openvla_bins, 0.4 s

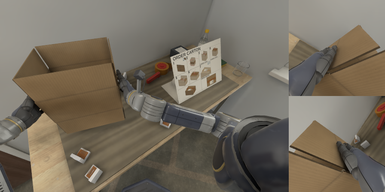R -160 -37 522, -98 -1 18, 15 -54 83, 30, tips 56 104 74, 27 144 96, 4 154 101, -17 145 95, -40 123 85. L -331 3 489, 77 -39 51, 64 36 -68, 29, tips 55 -104 74, 26 -143 98, 4 -153 103, -18 -144 98, -40 -123 85. Base. Head -20 50. Camera 678, 0 -64 -77

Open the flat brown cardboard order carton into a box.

124 152 150 153 123 133 40 128 128 128 128 128 128 129 127 129 128 127 132 128 128 128 124 152 151 153 121 132 69 128 128 128 128 128 127 129 127 127 128 128 129 128 128 128 128 128 128 128 128
